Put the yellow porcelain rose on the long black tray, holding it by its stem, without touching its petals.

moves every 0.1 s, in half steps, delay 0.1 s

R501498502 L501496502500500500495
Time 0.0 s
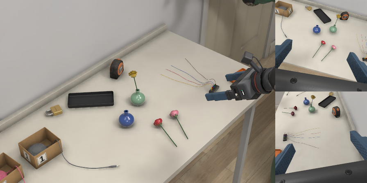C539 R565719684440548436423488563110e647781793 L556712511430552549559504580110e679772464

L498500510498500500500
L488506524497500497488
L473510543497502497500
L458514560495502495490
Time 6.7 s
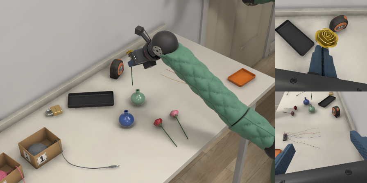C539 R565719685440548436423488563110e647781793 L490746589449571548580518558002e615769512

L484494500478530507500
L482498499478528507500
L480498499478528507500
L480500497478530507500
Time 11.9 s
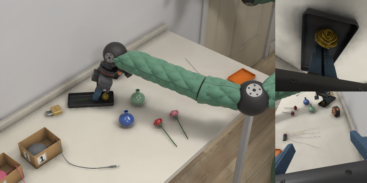C539 R565719685440548436423488563110e647781793 L455785586461592497507500400002e593742536

L502498499500500500511
hold
hold
hold
L506488500
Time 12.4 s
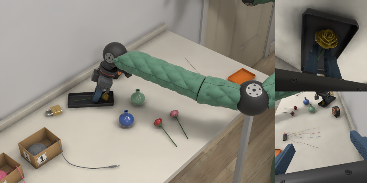C539 R565719685440548436423488563110e647781793 L455785586461592497507499400013e593742536

L511474499
L517456498502500500519
L523438500
L526420503500500500540e496480501
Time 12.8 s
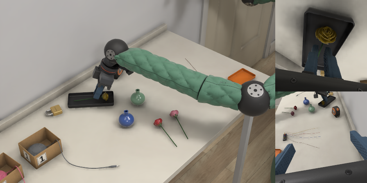C539 R565719685440548436423488563110e647781793 L457780586461592497507500400013e594740534

L525410500500500500540
L521420499500500500540
L515446500500500498540
L508464500500500498532
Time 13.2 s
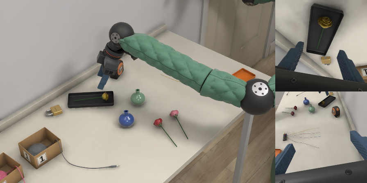C539 R565719685440548436423488563110e647781793 L462763586461592497507500400078e595735529

L502484499500500500500
hold
L502498499
hold
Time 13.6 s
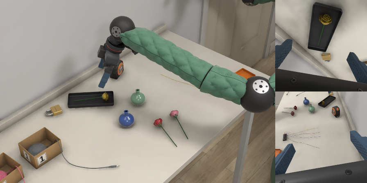C539 R565719685440548436423488563110e647781793 L463759586461592497507500400110e594732529

hold
hold
hold
hold
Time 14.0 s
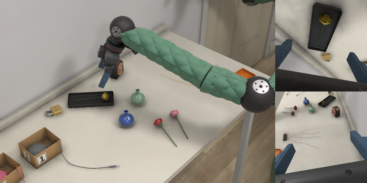C539 R565719685440548436423488563110e647781793 L463759586461592497507500400110e594732529

hold
hold
hold
hold
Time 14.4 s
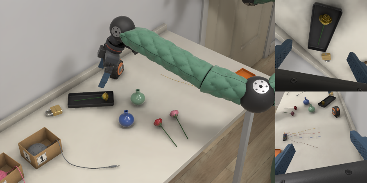C539 R565719685440548436423488563110e647781793 L463759586461592497507500400110e594732529

done
